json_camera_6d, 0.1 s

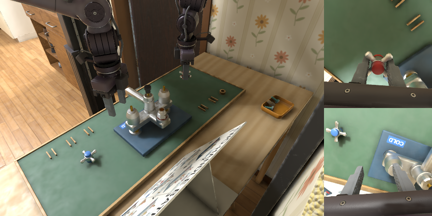R -137 -7 636, 3 75 66, 36 -62 69, 52. L 94 -136 844, 3 75 66, 0 66 -75, 30. Base. Camera 580, -4 -75 -66
{"right": {"position": [-0.137, -0.007, 0.636], "rotation": [-0.931, -0.217, 0.295, 0.365, -0.623, 0.692], "gripper": 0.052}, "left": {"position": [0.094, -0.136, 0.844], "rotation": [0.999, -0.028, -0.021, 0.003, 0.658, -0.753], "gripper": 0.030}, "base": [0.000, 0.000, 0.000]}

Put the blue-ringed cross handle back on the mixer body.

{"right": {"position": [-0.172, 0.031, 0.627], "rotation": [-0.965, -0.148, 0.218, 0.261, -0.644, 0.719], "gripper": 0.052}, "left": {"position": [0.068, -0.137, 0.800], "rotation": [0.999, -0.028, -0.021, 0.003, 0.661, -0.750], "gripper": 0.000}, "base": [0.000, 0.000, 0.000]}
